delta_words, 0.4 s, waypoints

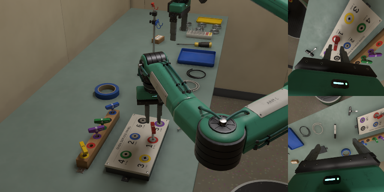R 136 434 1168, 0 100 0, -42 0 -91, 110. L 33 634 870, 0 100 0, -100 0 -8, 27. Camera 760, 0 53 85, 100 0 0

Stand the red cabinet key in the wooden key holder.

R right 0 tipaway 0 L down 12 near 1 close 4
